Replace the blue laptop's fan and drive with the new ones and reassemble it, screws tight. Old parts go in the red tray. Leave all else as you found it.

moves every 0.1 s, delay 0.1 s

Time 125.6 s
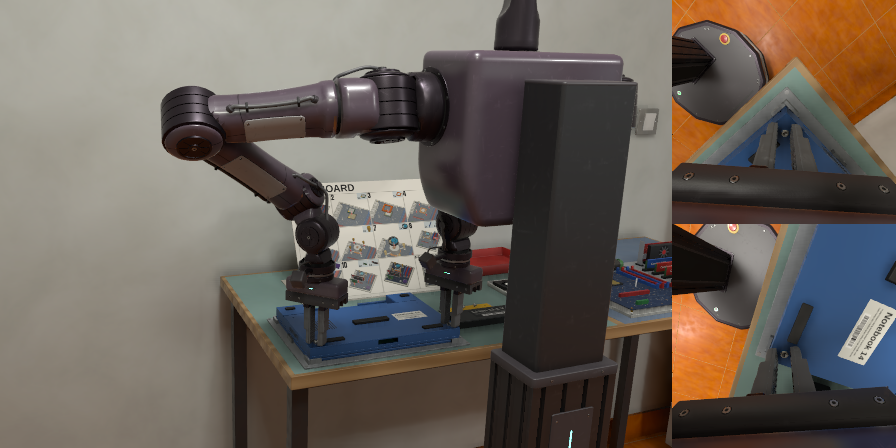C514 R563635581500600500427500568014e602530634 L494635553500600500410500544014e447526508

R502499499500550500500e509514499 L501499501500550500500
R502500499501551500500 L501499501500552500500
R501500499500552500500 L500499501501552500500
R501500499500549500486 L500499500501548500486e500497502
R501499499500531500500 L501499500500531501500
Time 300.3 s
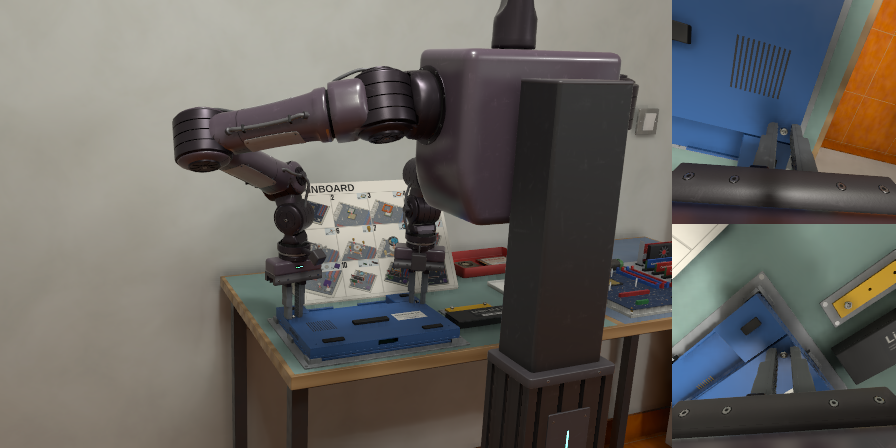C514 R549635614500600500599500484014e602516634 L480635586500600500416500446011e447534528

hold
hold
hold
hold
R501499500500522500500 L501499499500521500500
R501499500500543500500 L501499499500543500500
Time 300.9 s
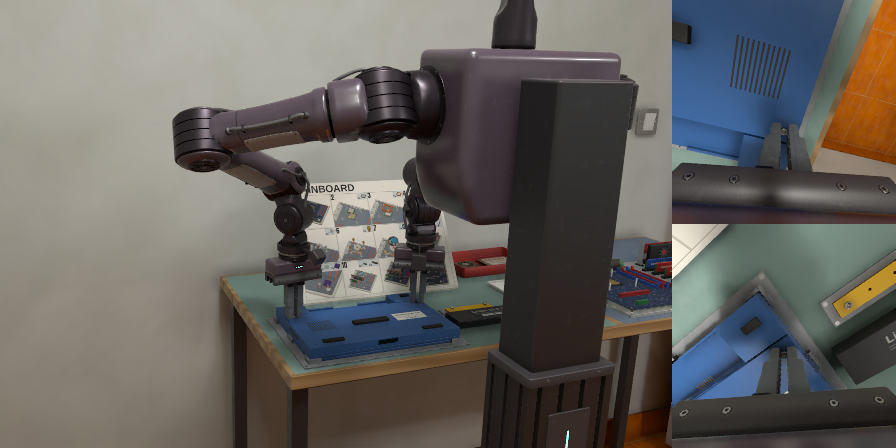C514 R549635614500600500599500483007e602516634 L480635586500600500416500446007e447534528

R501499500500550500500 L501499499500551501500
R501499500500551500500 L501499499500551501500e500495506
R501499499500551500500 L501499499500551500500
R501499499500551501500 L501499499500551500500
R501499499500551501500 L501499499500551500500
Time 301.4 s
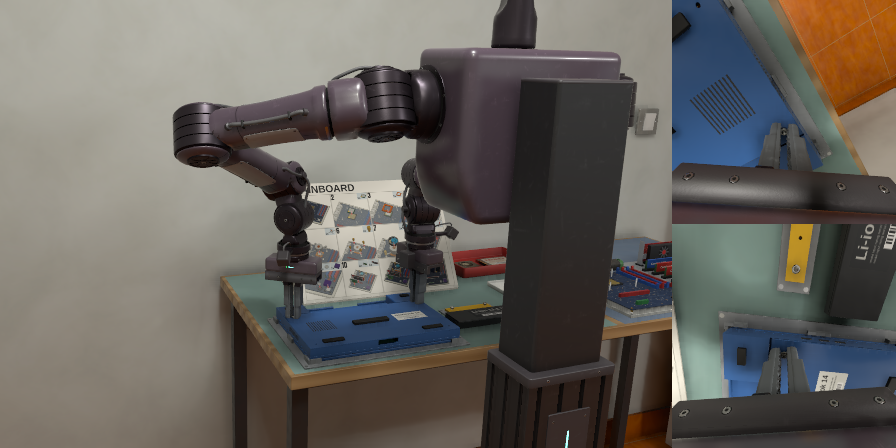C514 R549635614500600500547500412007e607525635 L480635586500600500406500534007e447532529

R501499499500551500500 L501499499500551501500
R502499499500551500500 L501499499500551501500e500495507
R502499499500551500500 L501499499500551500500
R501499499500551500500 L501499499500551500500
R501499498500550500500 L501499499501551500500
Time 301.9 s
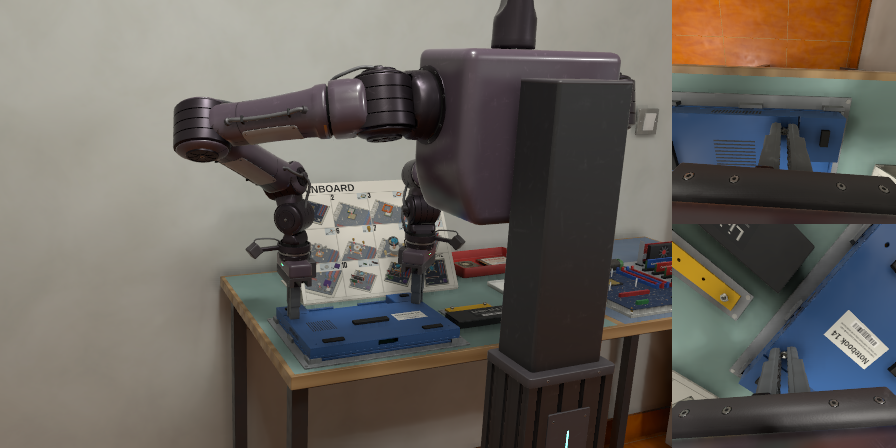C514 R549635614500600500452500412007e612534635 L480635586500600500476500597007e447530530

R501499498500551500500 L501499499501551500500
R501499498500551500500e501506499 L501499499500551500500e501494506
R501499498500550500500e499500500 L501499499500551501500
R501499498500551501500e500502499 L501499499500551501500
R501499498500551501500e499500500 L501499499500551500500
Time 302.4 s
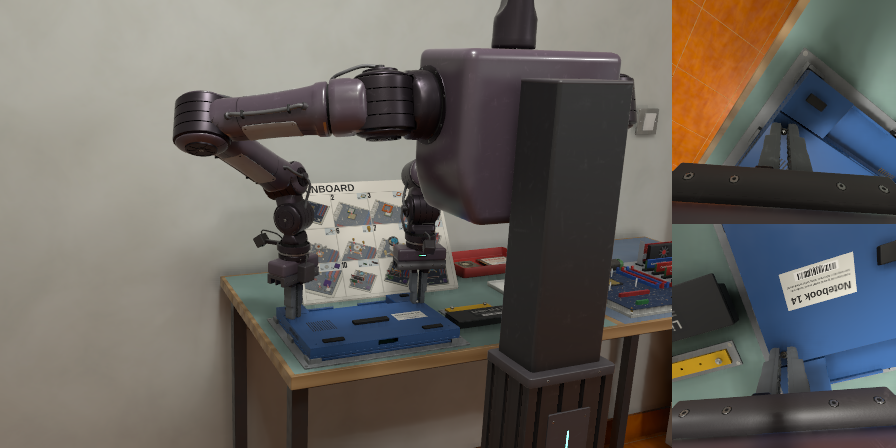C514 R549635614500600500400500490007e614539634 L480635586500600500568500574007e447528532

R501500498500551500500e499500500 L501499499500551500500
R500500498500551500500e498499500 L501499499500551500500
R500500498500550501500e499500500 L501499499500550500500
R500500498500551501500e499500500 L501499499500551500500
R500500498500551501500 L501499499500551500500
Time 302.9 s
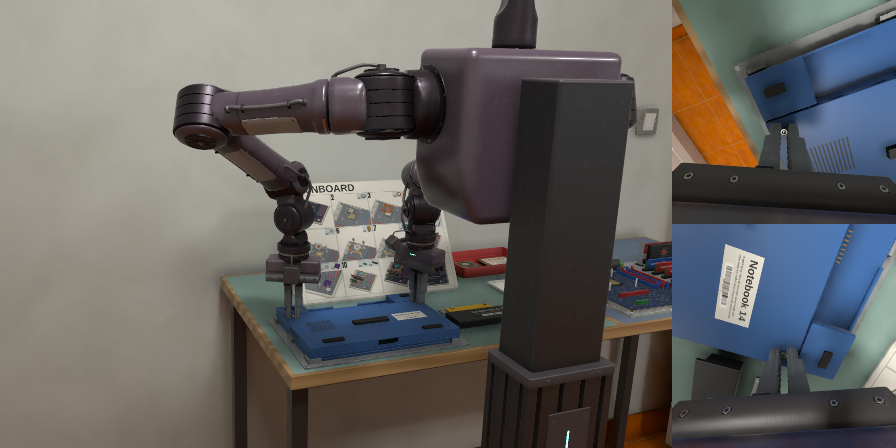C514 R549635614500600501437500577007e614539634 L480635586500600500599500485007e447525533

R500500498500551501500e500500500 L501499499500551500500
R500500498500551501500e499499500 L501499499500551500500
R500500499500551501500e500497501 L501499499500551500500
R500500499500551501500 L501499499500551501500
R500500499500551501500e503508498 L501499499500551501500
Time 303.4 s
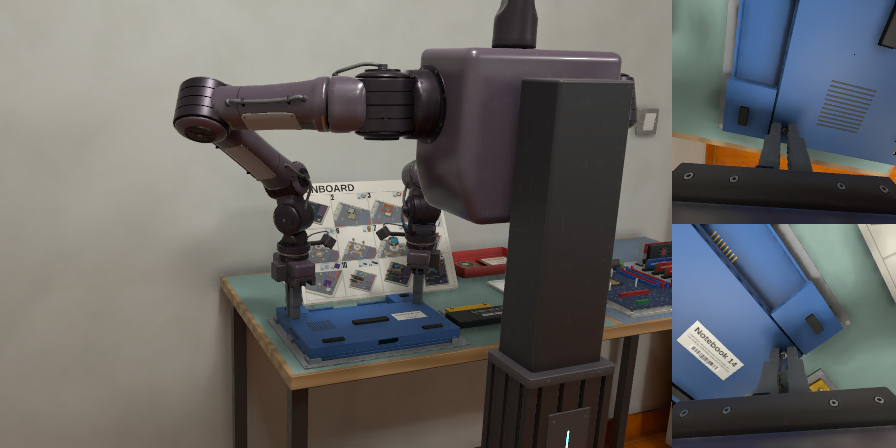C514 R549635614500600500529499596007e614539634 L481635586500600500542500409007e447523535

R500500499500547501510 L501499499500547500510
R500500499500528501507 L501499499500528500507
L501499499500509500500
R500500499500501500500
R501500499500496500500 L501499499500496500500
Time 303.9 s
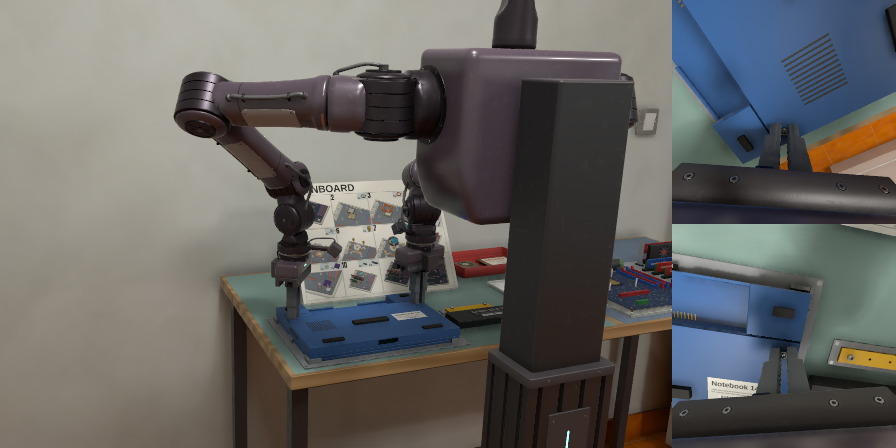C514 R549635614500600500581500559017e615542633 L481635586500600500479500402010e447521536

R501499500500478500500 L501500499500478500500
R502499500500459500500 L501499499500459500500e501503501
R501499500500451500500 L501499500500451500500
R501499500500449500500e494484504 L502499500500449500500
R501500499500449500500 L501499499500449500500
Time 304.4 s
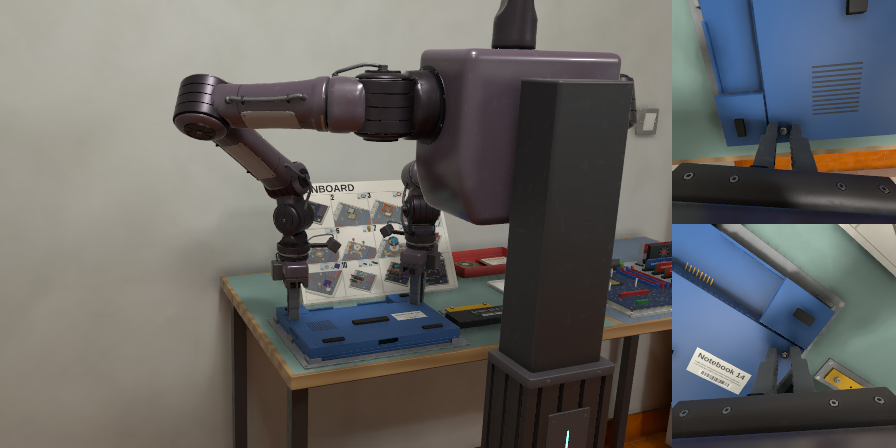C514 R549635614500600500532500595014e614537634 L481635586500600500540500408014e447523535

R501499499500449500500 L501499500500449500500
R501499499500450500500 L501499499500449500500
R502499500500450500500e493484502 L501499499500450500500
R502500500500449500500 L501499500500450500500
R501500499500449500500 L501499500500449501500e501504502
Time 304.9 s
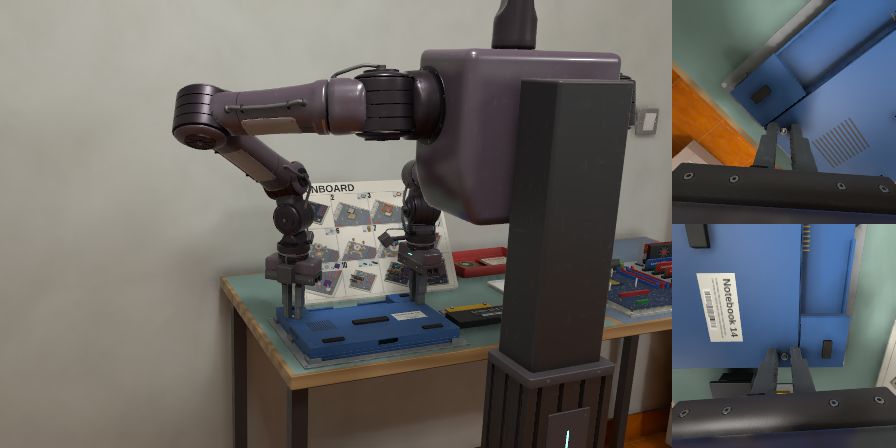C514 R549635614500600500447500585014e611531635 L481635586501600500596499472014e446526533

R501499499500450500500 L501499499500449501500
R501499500500450500500e488484499 L501499500500449500500
R501499499500449500500 L501500499500449500500
R501499499500449500500 L501499499500450500500
R501500499500449500500 L501499499500450500500e500502500
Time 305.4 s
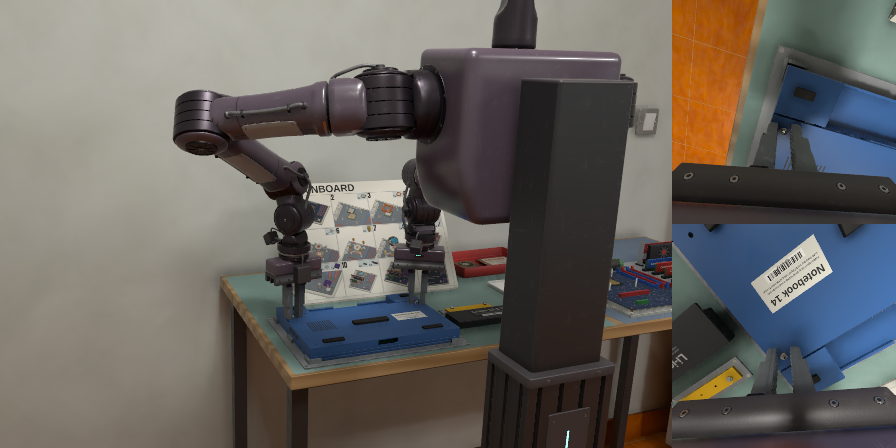C514 R549635614500600500400500503014e606522635 L480635586500600500576500565014e447528532

R501499500500450500500e493493498 L501499500500449500500
R501499500500450500500e499500500 L502499500500449500500
R502500500500450500500e499500500 L501499499500449500500
R502499499500449500500e500500501 L501499499500449500500
R501499499500449500500e499500501 L501499500500449500500
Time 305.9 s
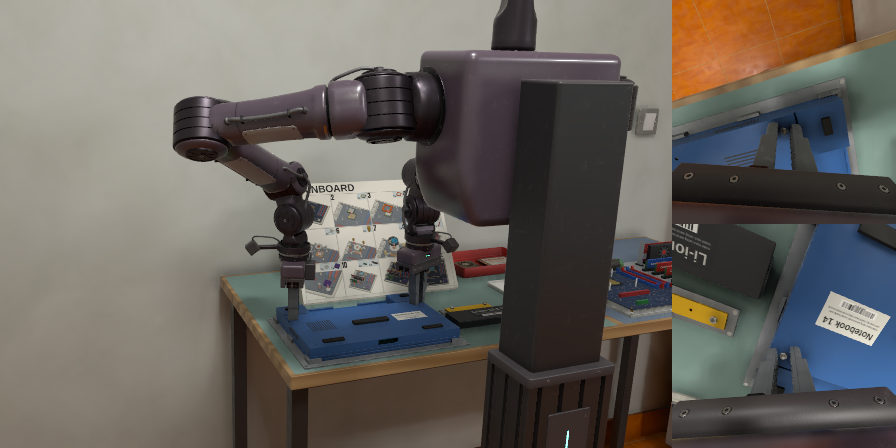C514 R549635614500600500441500419014e603518634 L480635586500600500489500599014e447530530

R501500499500449500500e499501501 L501500500500450500500
R501500500500449500500e499501500 L501499500500450500500
R501499500500449500500e499499500 L501499499500449500500
R501499500500450500500e499501500 L502499499500449500500
R501499499500449500500e499500500 L502500499500449500500
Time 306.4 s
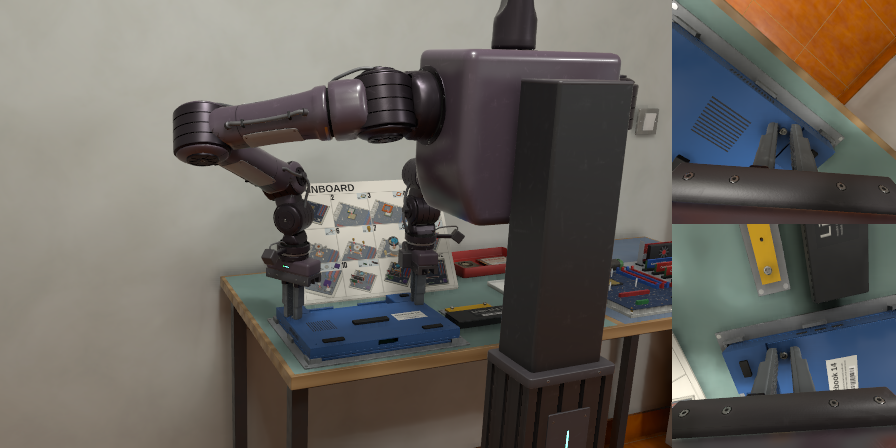C514 R549635614500600501535500406014e603518634 L480635586500600500412500547014e447532529

R501500499500449500500e499500500 L501499500500449500500
R501500499500449500500 L501499499500449500500
R502499499500453500486 L501499499500453500486
R501499499500470500500 L501499499500471500500
R501499500500489500500 L501499499500489500500
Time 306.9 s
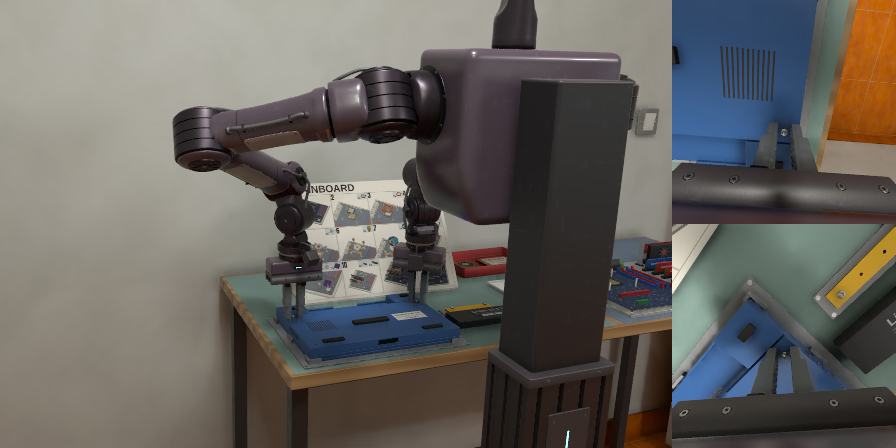C514 R549635614500600500597500474014e601515633 L481635586500600500411500455014e447534528

hold
hold
R501500499
hold
hold
hold
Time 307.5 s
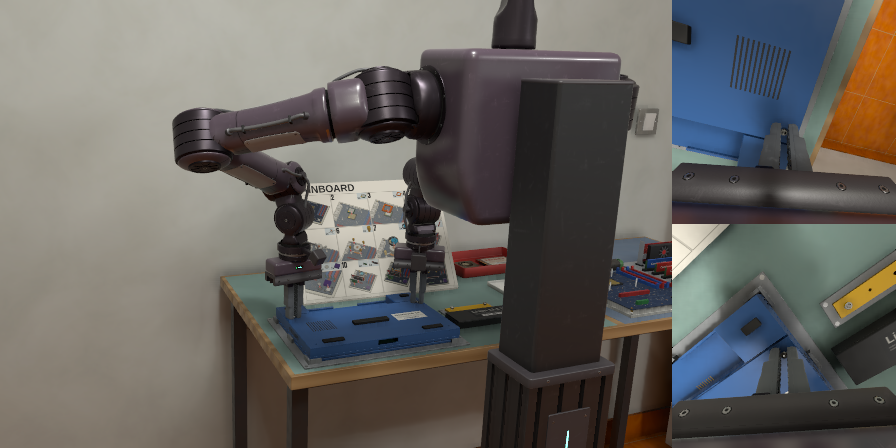C514 R549635614500600501599500484007e600514633 L481635586500600500416500446007e447535528

R501500499500522500500 L501499500500523500500
R501500499500544500500 L501499500500546500500
R501500499499550500500 L501499500500553500500e500495506
R501500499500551501500 L501499500500554500500
R501500499500551501500 L501499500500554501500
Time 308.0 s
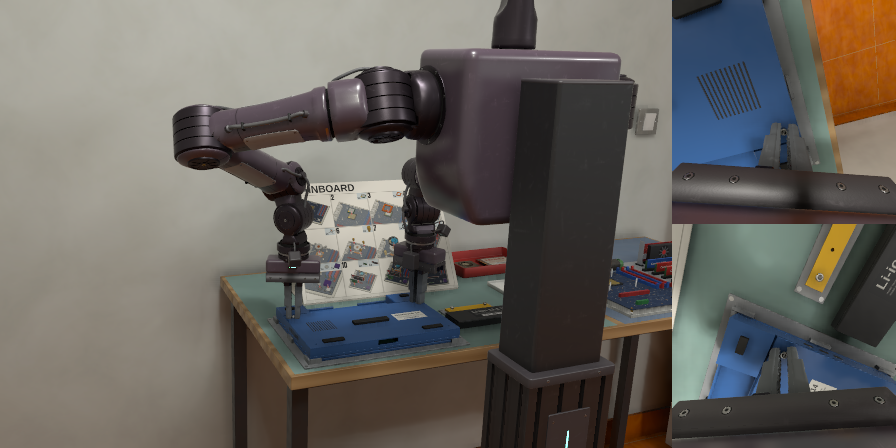C514 R549635614500600500571500429007e603519634 L480635586500600500400500509007e447533528

R501500499500551500500 L501499500501554501500
R501500499500551500500 L502499499501554500500e500495504
R501500499500551501500 L502499499500554500500
R501500499500551501500 L502499499500554500500
R501500499500550501500 L502499499500554500500
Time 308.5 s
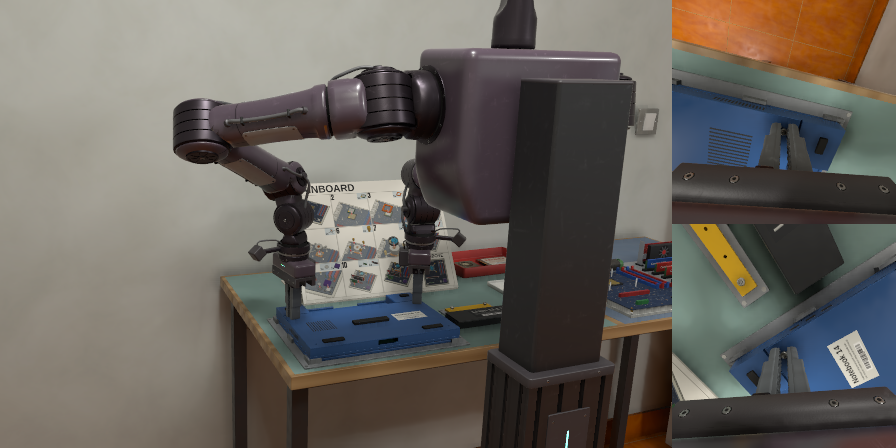C514 R549635614500600501480501402007e609528635 L480635586500600500458500591007e447531530

R501500499500550501500 L502499499500555500500
R501500499500551501500 L502499499500555500500e500494506
R501500498499551501500 L502499499500554500500
R501500498499551501500 L502499499500554500500
R501500498500551500500e502508498 L502499499500554500500
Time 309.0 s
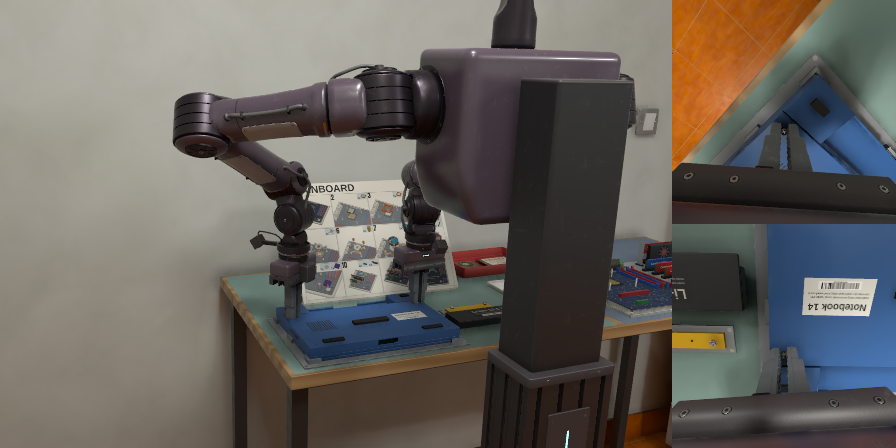C514 R549635614500600500408500462007e614537634 L480635586500600500557500582007e447529531

R501500498500551500500e498500500 L502499499500554500500
R501500498500551501500 L502499499500554500500
R501500498500551501500e499500500 L501499499500554500500e500494506
R501500498500551501500 L501499498500554500500
R501500498500550501500e498498500 L501499498500555500500
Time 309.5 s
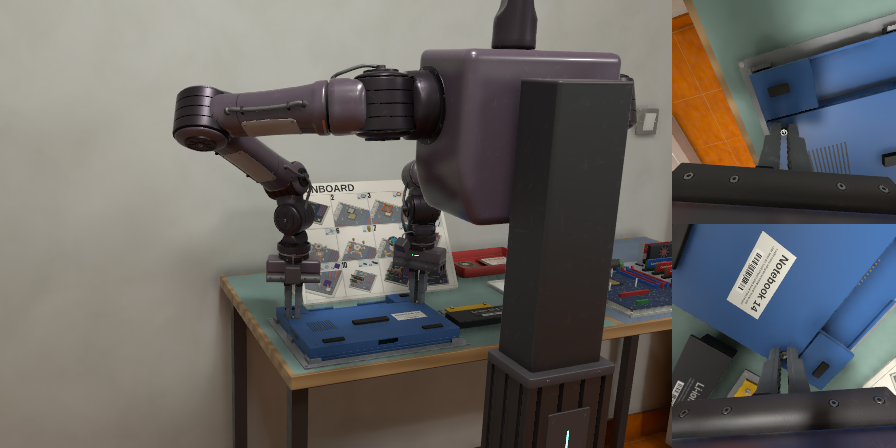C514 R549635614500600501417500556007e615539634 L480635586500600500600500492007e447526533

R501500498499550501500e499498500 L501499499500555500500
R501500499500551500500e498499500 L501499499500555500500
R501500499500551500500e500501500 L501499499500554501500
R500500499500551501500e500501500 L501499499500555501500
R501500499500552501500e500500500 L501499499500555500500
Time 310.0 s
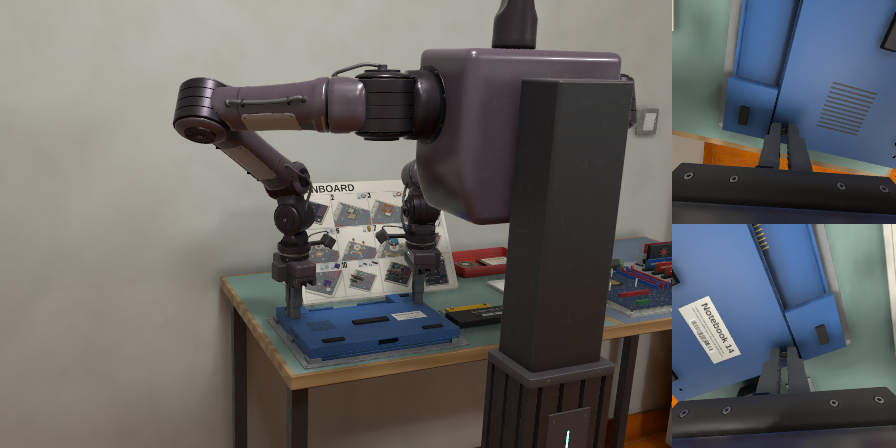C514 R549635614500600500500500600008e614539634 L481635586500600500544500410007e447523535

R501500499500552500500e499500500 L501499499500551500500
R501500499500551500500e498502499 L501499499500531500500
R501500499500548501500 L501499499500511500500
R501500499500530501500
hold
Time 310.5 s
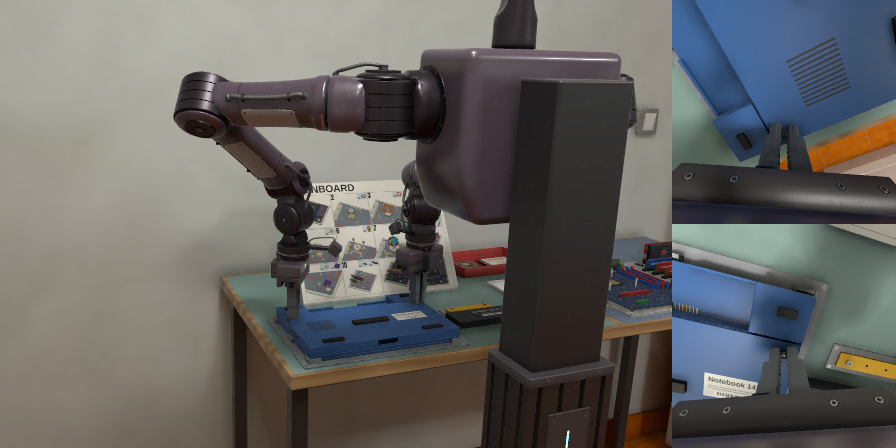C514 R549635614500600501579500561008e615540634 L481635586500600500486500401007e447521536

R501500499500502500500
hold
R501500499500501500510 L501499499500500500510
R501500499500500500507 L501499499500500500507
hold
hold
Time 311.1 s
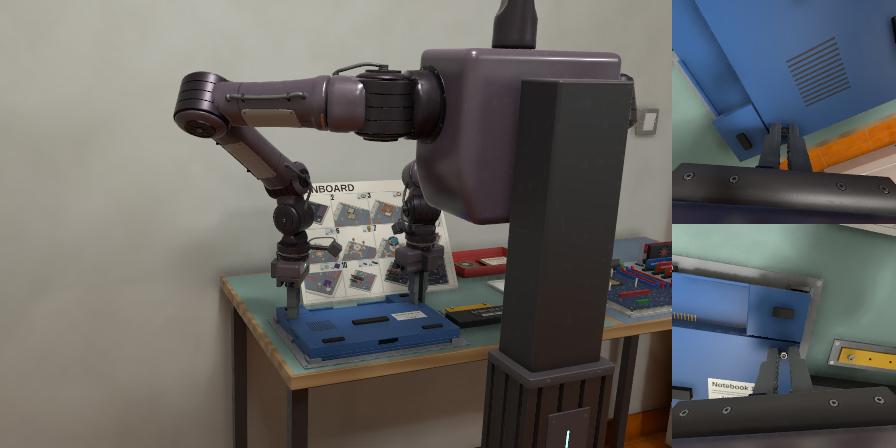C514 R549635614500600500581500559018e615541633 L481635586501600500486500401007e447521536

hold
hold
R501498500 L501498500
R502491500 L502490500
R504484500500499500500e502488504 L504483500500498501500
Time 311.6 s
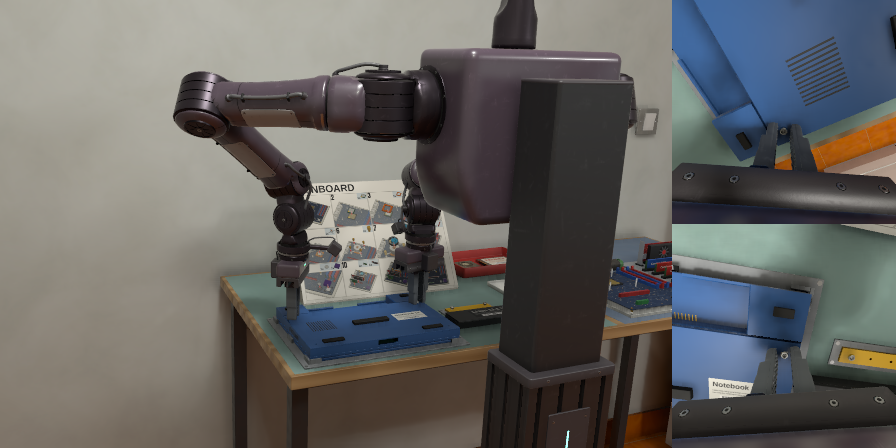C514 R549634614500600500581500558015e615541633 L480634586500600500485500401014e447521536

R512484503500489500500e506476507 L508484501500487501500
R522487506500478500500e515474507 L512488503500474500500
R530492510500471500500e525479505 L516493504500466500500
R535498512499466500500 L518498504500463500500
R537500512499464500500 L518499505500461500500
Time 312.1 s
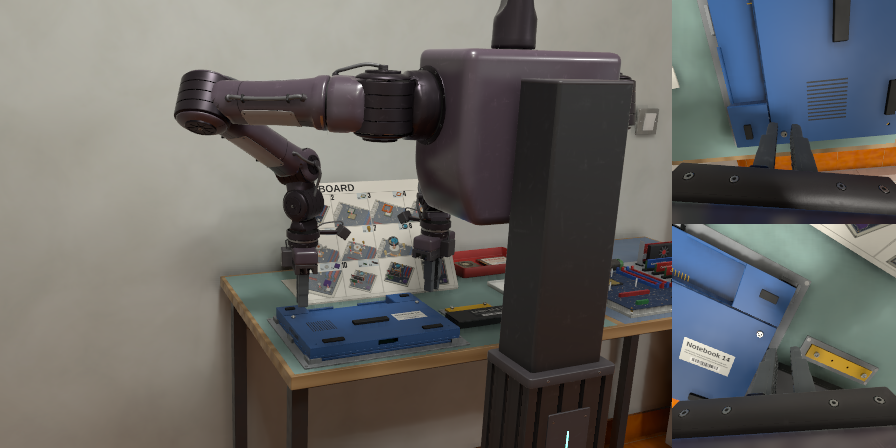C514 R559628618500600501555500583015e622531637 L486628588500600500527500404014e447520537

R537500512500464500500 L518499505500460500500e506506516
R536499512500464500500 L518499505500461500500e505503516
R536499512500464500500e533493493 L518500504500461500500
R537500511500464500500e532494491 L519500505500461500500
R536501511500464500500 L519499504500461500500
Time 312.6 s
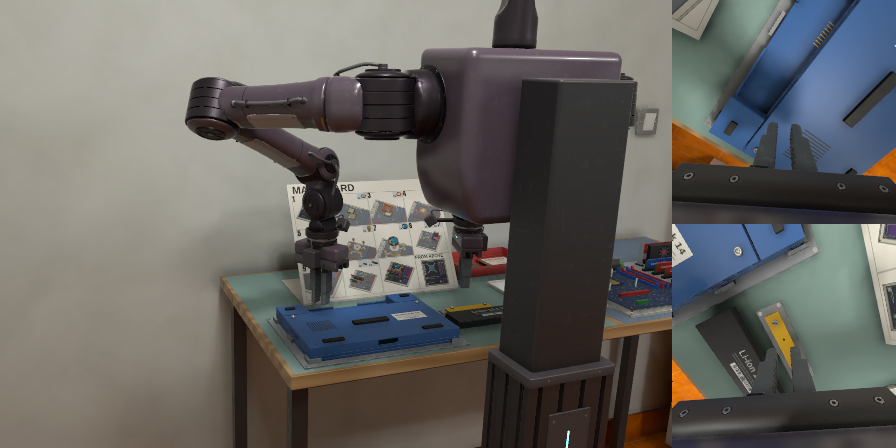C514 R579628626500600500489500599015e642524635 L496628591500600500586500448014e449523545

R530502510501468500500 L518499505501461500500
R524506508501475500500 L518500504500461500500
R515511504500485499500 L517499504500460500500
R505513501 L517499504500460500500
R500508499 L517500505500461500500e509507515
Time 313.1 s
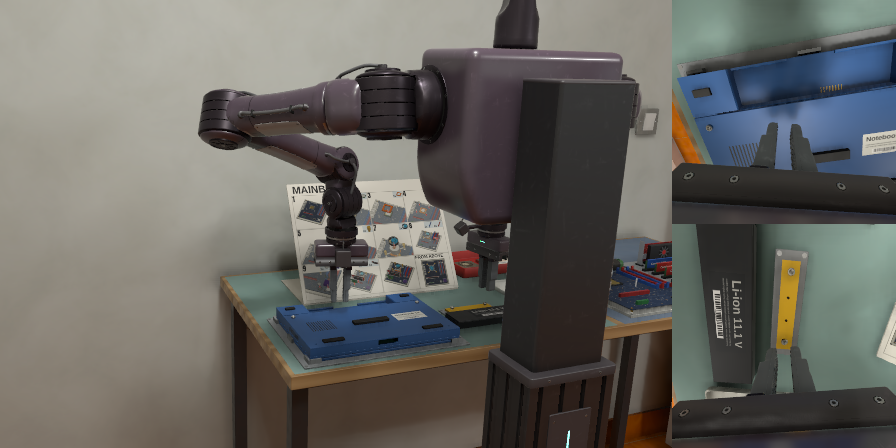C514 R592633631500600500447500585015e654523632 L507628595500600500596500529014e454530553

L517500505500461500500e509505515
L518499504500461500500
L518499504500461500500
L518500504501461501500e511503516
L518500504500460500500e513499518
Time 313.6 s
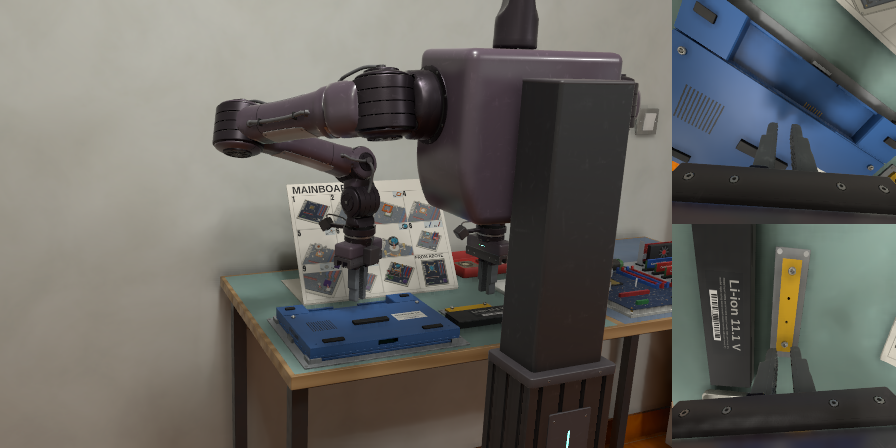C514 R592633630500600500447500585015e653523632 L516628598500600500551500586014e459533561

L517499505500461500500e513496518
L517499504500461500500e513499516
L518499504500461500500e512499515
L518500504500461500500e514498516
L516499504501463500500e513500513
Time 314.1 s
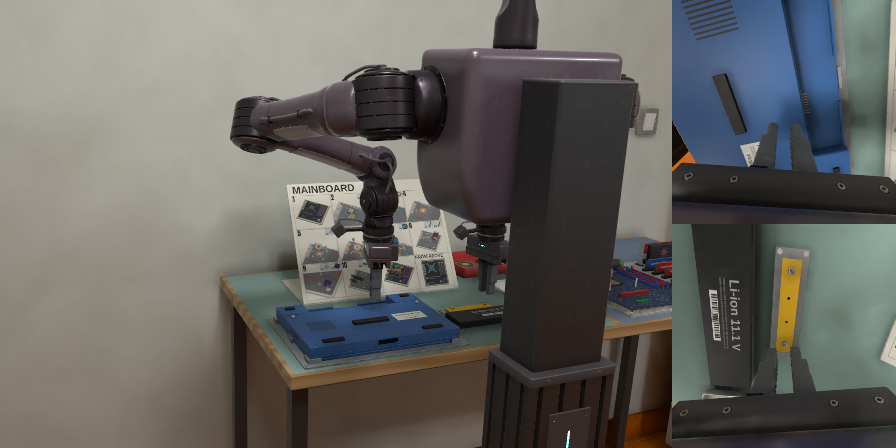C514 R592633630500600500447500585015e653523632 L525628601500600500485500599014e464532569

L515499503500466500500e511500511
L511500502500474500500e509496510
L507500501500483500500e506499506
L503499500500492500500e501499502
hold
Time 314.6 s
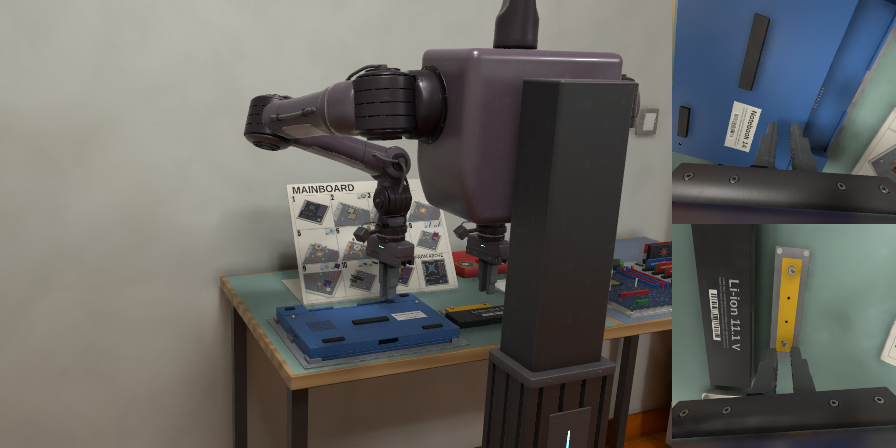C514 R592633631500600500447500585015e653523632 L532628603500600500440500580014e470531575

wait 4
R499500499 L499500498
hold
R499499499 L499500499
hold
hold
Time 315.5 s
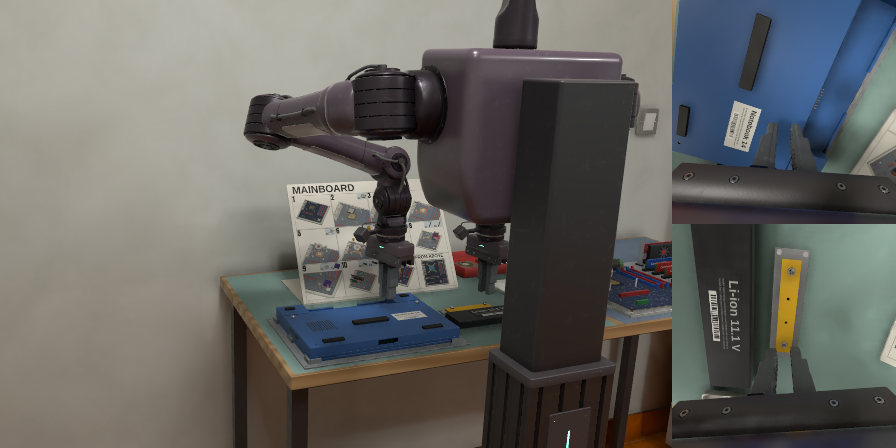C514 R591633631500600500447500585015e653523632 L531628603500600500440500580014e470531575

R500506499
R500513499
R501515499
R501512499
R500508499
R500504499e496500502
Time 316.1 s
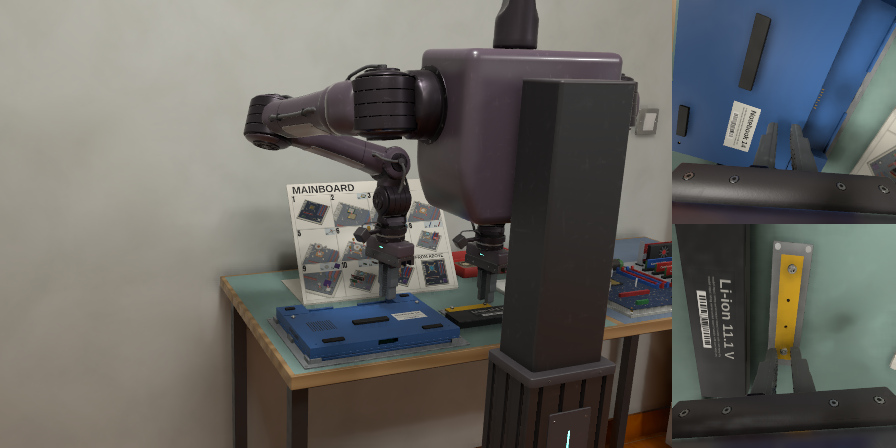C514 R592639631500600500447500585015e652526632 L531628603500600500440500580014e470531575

R500501499
hold
hold
R500499499500500500486
hold
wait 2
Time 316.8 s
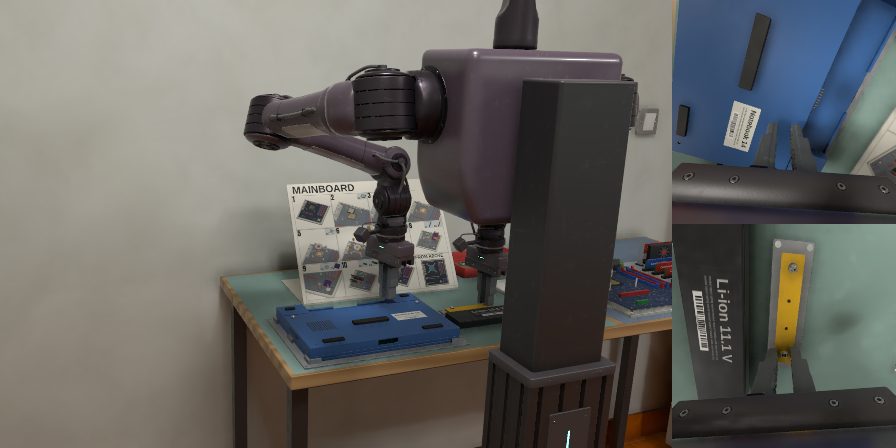C514 R592641631500600500447500585015e651526632 L531628603500600500440500580014e470531575

hold
R500500499
hold
hold
R500490499 L507499502
R502480499 L516499506
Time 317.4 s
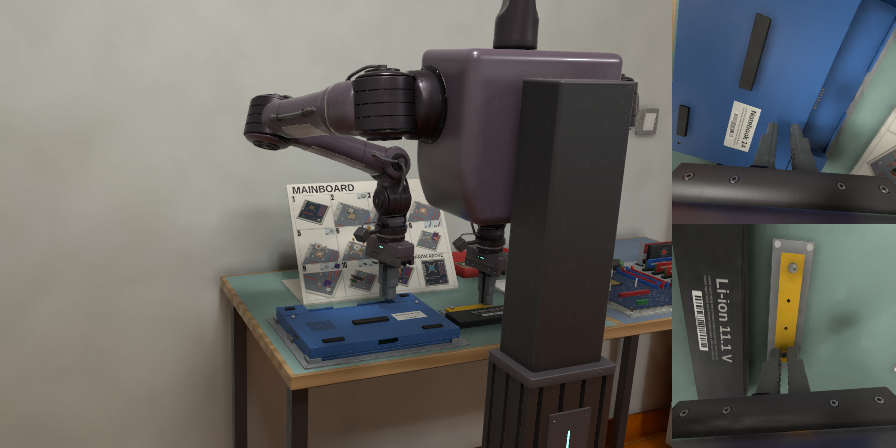C514 R592641631500600500447500585007e651526632 L531628603500600500440500580014e470531575

R510471497 L527499510
R522467495 L537500514e534495524
R536476493 L543499517e541491526
R547489491 L544499518
R548497490e546504462 L544499517e524503510
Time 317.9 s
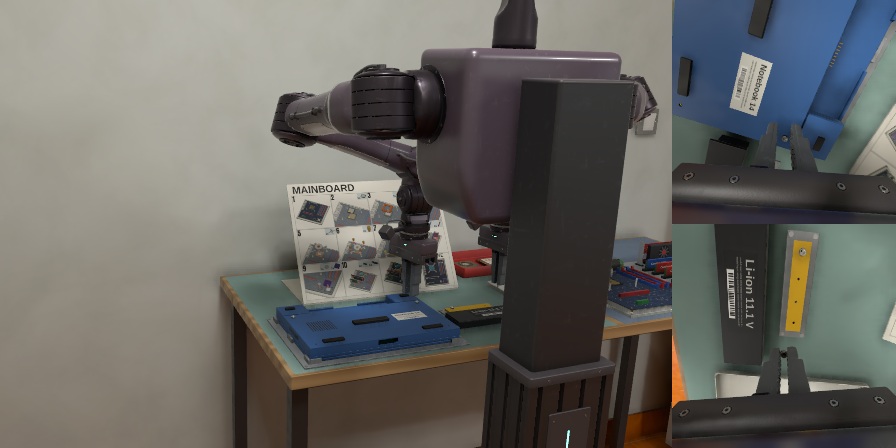C514 R604627629500600500447500585007e670519622 L550628612500600500440500580014e490531588

R544499491 L543499517e543504513
R532500493 L538503516e545503511
R520499496 L532506513e537506506
R509499498 L517511508e523507502
L505513502
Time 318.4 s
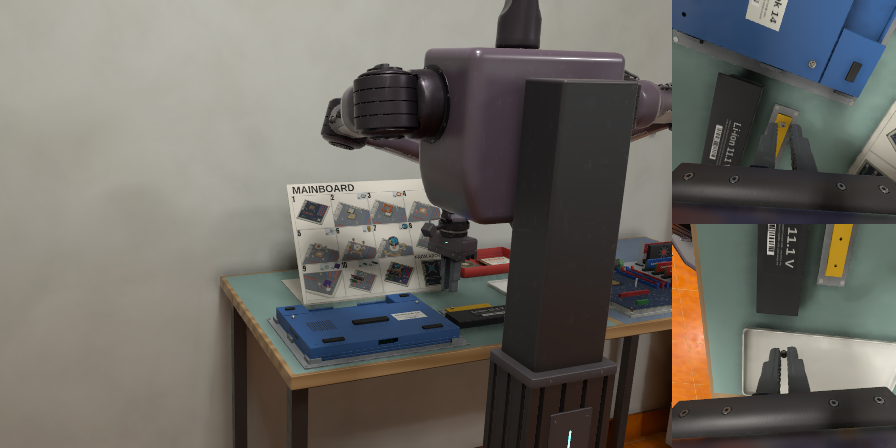C514 R622626627500600500447500585007e684520609 L569630621499600499440500580014e507533593

L500508499
hold
hold
hold
L499506499
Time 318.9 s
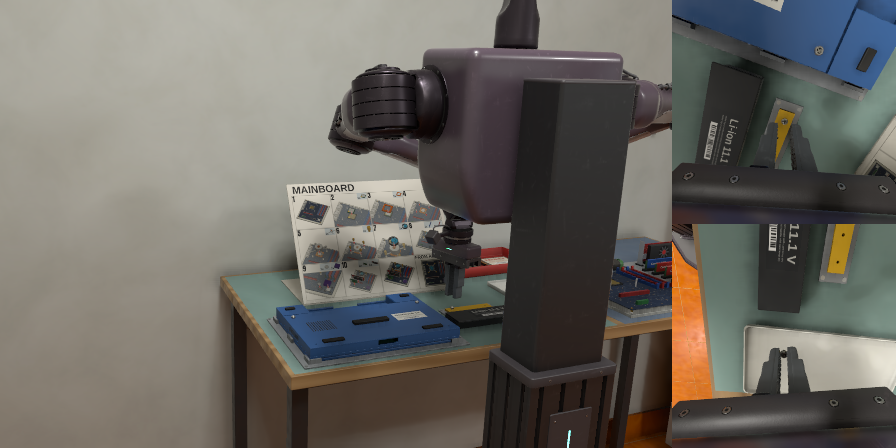C514 R623626627500600500447500585007e684520608 L571634622500600500440500580014e510535593

L498513499
L498515498
L498512499
L499508499
L500504499
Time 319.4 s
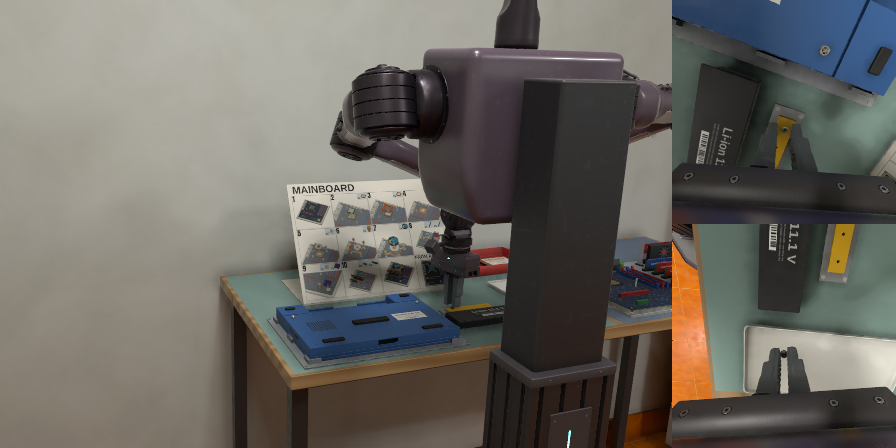C514 R623626627500600500447500585007e684520608 L570640622500600500440500580014e511538592

hold
hold
L499499498500500500486
hold
hold
hold
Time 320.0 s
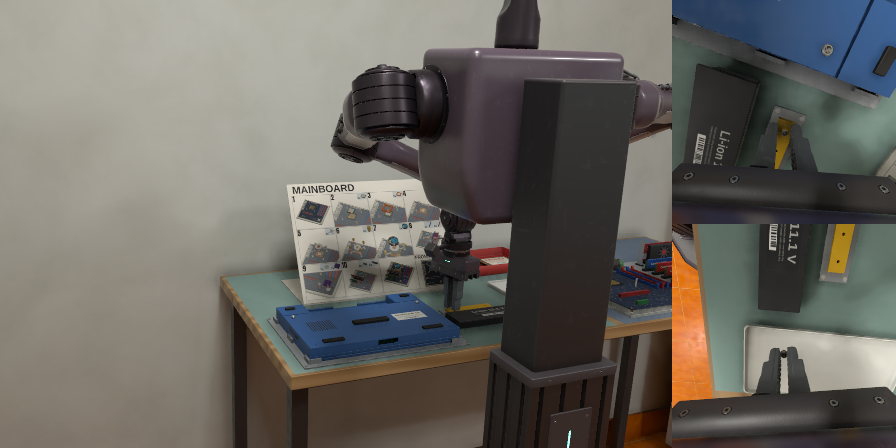C514 R623626627500600500447500585007e684520608 L570641622500600500440500580010e511539592

hold
hold
R492499493 L499490499
R483499487500499500500 L497480497
R472499480500498500500 L489472491501499499500
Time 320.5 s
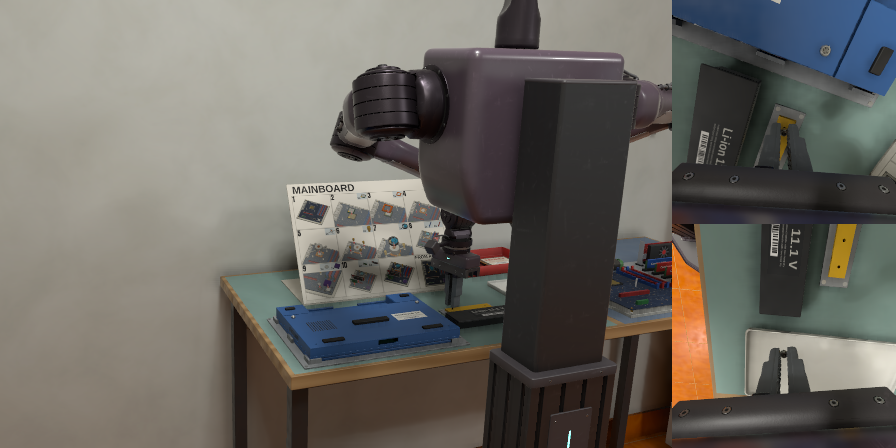C514 R621626625500600500447500585007e683520609 L570638622500600500440500580007e511538592

R463499474500497500500 L480470483500497499500
R458499470501497500500 L469479474500496500500e465488495
R457499469500497500500e458506535 L462491468500495501500e461491491
R457499468500497501500e451507534 L460498466500494500500e462487488
R458499469500497501500 L460500466499495500500e462486486
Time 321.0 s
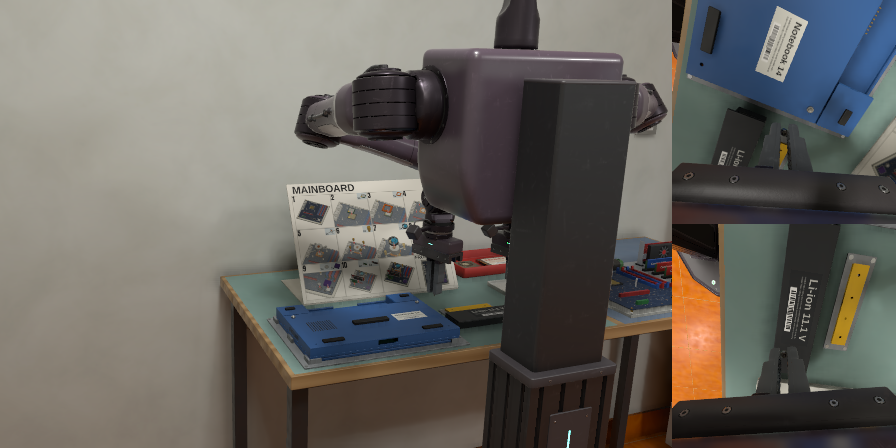C514 R600626610500600500442500581007e666523625 L556628609500600501434499576007e493532589

R458500469500497500500 L460500465499495500500
R457500469500497500500 L460500465500495500500
R456499469500497500500 L460500466500495500500
R457499469500498500500e434510506 L460500466500495500500
R459499470500498500500e433499502 L460499465500495500500
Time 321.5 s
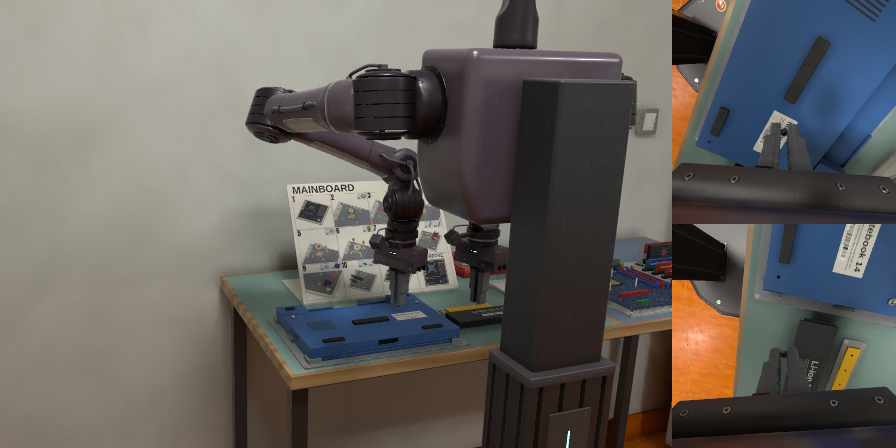C514 R577626592500600500438500578008e632530636 L534628590500600500427500569007e471528576

R463500473500497500500e442498497 L460499465500495500500
R475502481e464503494 L461500466499495500500e465498452
R487503489500499501500e483505496 L461500467499495501500e468497446
R496503495 L461500466500495501500e472494439
L463499467500494500500e476495429
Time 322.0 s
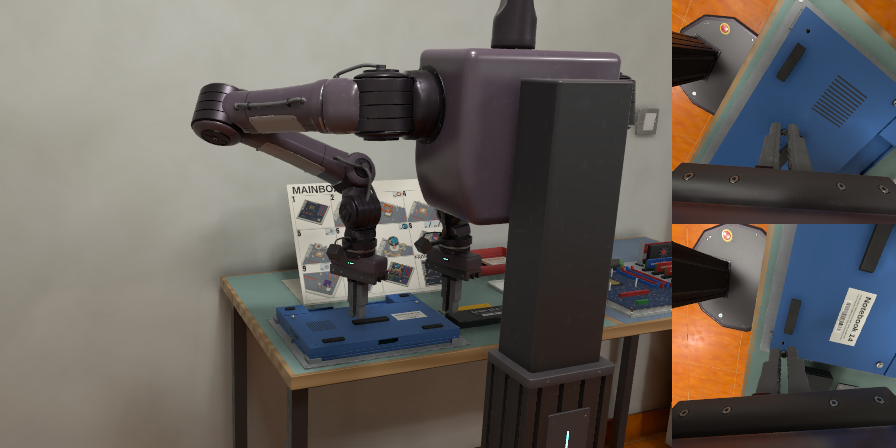C514 R562628581500600500435500576007e606532634 L510628568500600500420500560007e449525543

L464500468500494500500e484499423
R501499499 L466500470500495501500e493499427
L474499478500497501500
L484500486500498501500
L493500493
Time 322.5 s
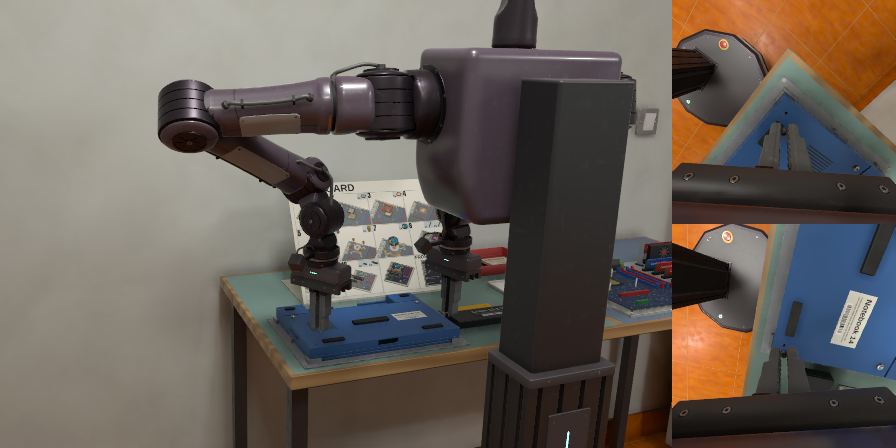C514 R562627581500600500435500576007e606532634 L495628554500600501416500554007e446524512

hold
hold
hold
hold
hold
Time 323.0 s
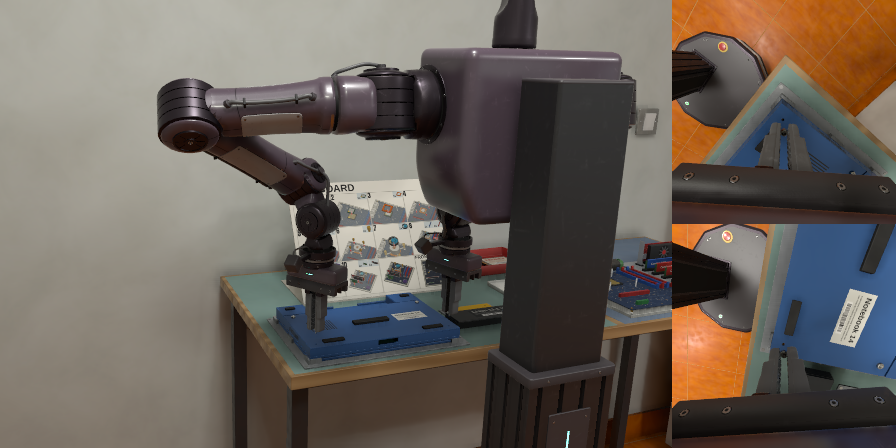C514 R562628581500600500435500576007e606532634 L494628553500600500416500554007e446523508

R502500500
L502499500
hold
hold
hold
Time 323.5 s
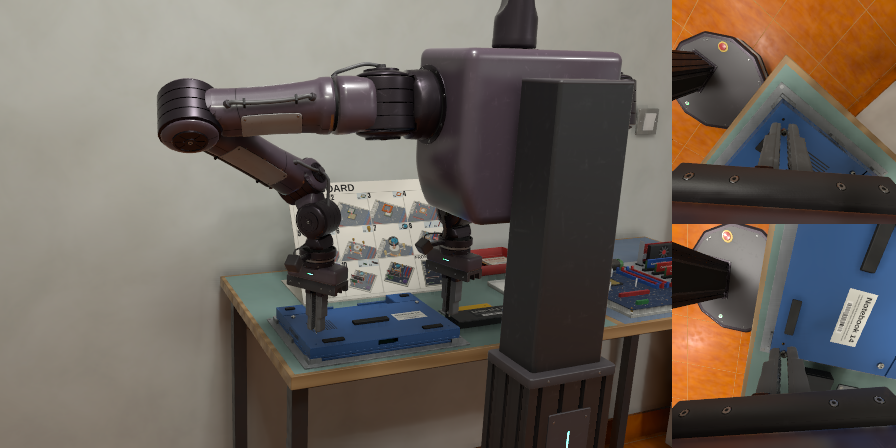C514 R562628581500600500435500576007e606532634 L494628554500600500416500554007e446523508

R501504499 L501504499
R502509500 L501509498
R502510500 L501511498
R501509500500500500500 L500509498
R501507499 L501507499
R501505499 L501505499
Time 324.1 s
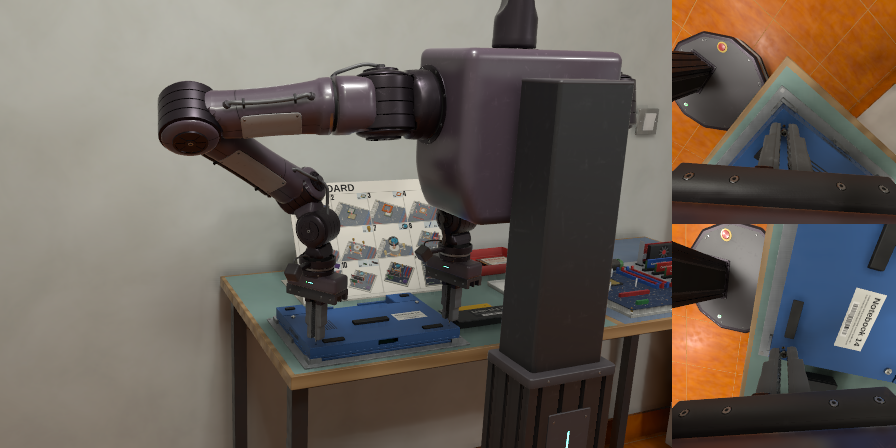C514 R563632581500600500435500576007e606534633 L494632553500600500416500554007e446524509

R501503500 L501503500
R501502500
L502500499
R501500498 L501500498
R500500499
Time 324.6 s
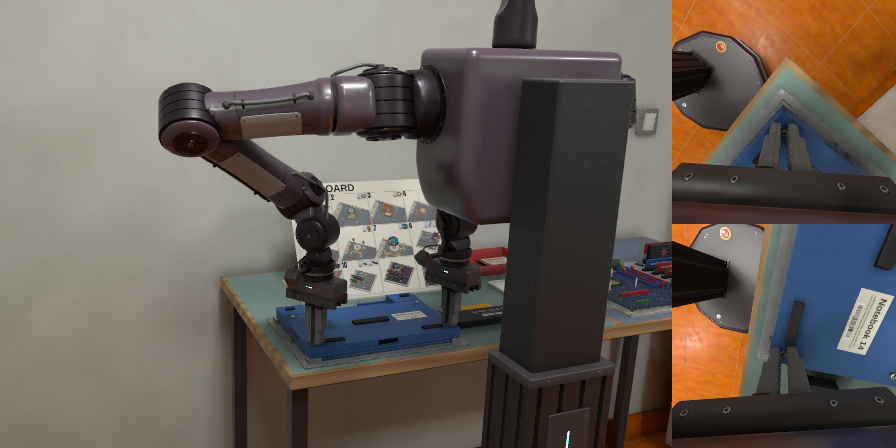C514 R563634581500600500435500576007e606536633 L494634553500600500416500554007e446525510

L501499499e500503497
R502500499
L502500499
L502501499
R501500499 L501501499
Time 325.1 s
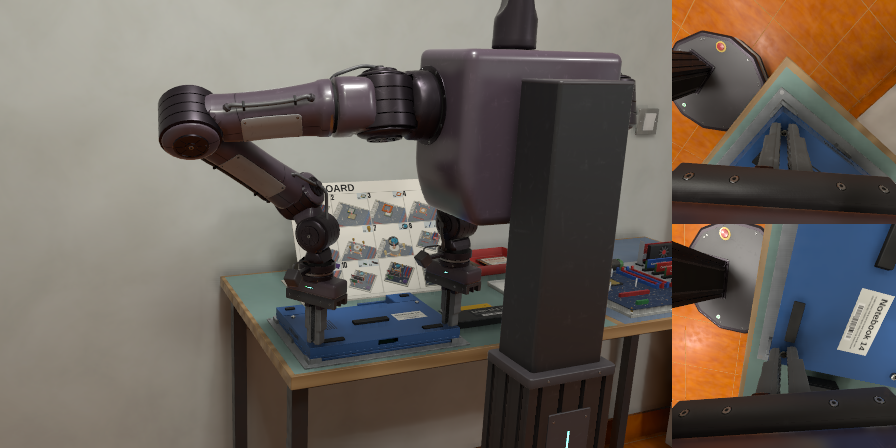C514 R563634581500600500435500576008e606536633 L494634553500600500416500554007e446526509

hold
hold
R501500499500520500500 L501500499500520500500
R501500499500540500500e507510499 L501500499500540500500
R501500499500546500500 L501500499499546500500
